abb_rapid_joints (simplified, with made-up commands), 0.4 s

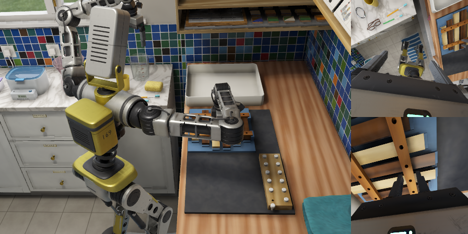R joints 95 73 -99 116 -90 86 98, 381 -321 76, 0 0 -100, -82 -57 0, 34. L joints 156 26 -111 88 147 -105 58, 323 112 427, 0 0 -100, 0 -100 0, 110. Torso joints 403. Base. Camera -727 -1005 1132, 61 52 -60, 62 -78 -6
T_ROB_R: MoveAbsJ [95.4,72.8,-98.7,115.8,-90.3,86.3,98.1], v10, fine, tool0;
T_ROB_R: g_MoveTo 33.7;
T_ROB_L: MoveAbsJ [155.8,26.5,-110.9,88.1,146.9,-105.1,58.2], v10, fine, tool0;
T_ROB_L: g_MoveTo 110.0;
Set_torso [403.2];
Set_base [0.0,0.0,0.0];

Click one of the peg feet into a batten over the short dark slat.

T_ROB_R: MoveAbsJ [97.2,86.5,-95.8,118.4,-88.9,91.3,75.2], v200, fine, tool0;
T_ROB_R: g_MoveTo 27.7;
Set_base [-0.1,0.0,0.0];
